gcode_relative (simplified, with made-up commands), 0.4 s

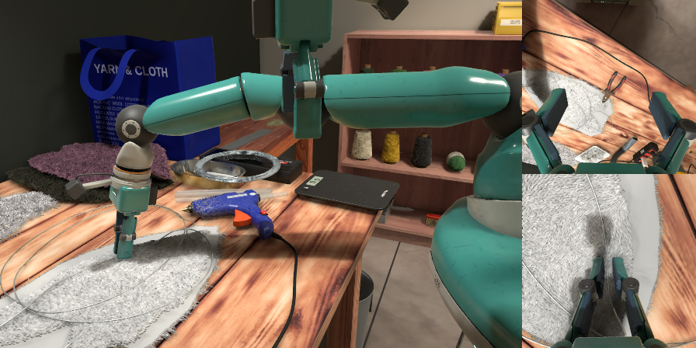R 728 -258 25, 22 9 -97, 49 -87 3, 12. L 438 0 322, 0 0 -100, 0 100 0, 96. Camera 504 452 446, -5 -93 -37, -100 6 -2

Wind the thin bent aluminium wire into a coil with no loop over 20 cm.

T1 G91 G1 X0.0 Y0.0 Z0.0 A0.0 B0.0 C0.0 S6.0
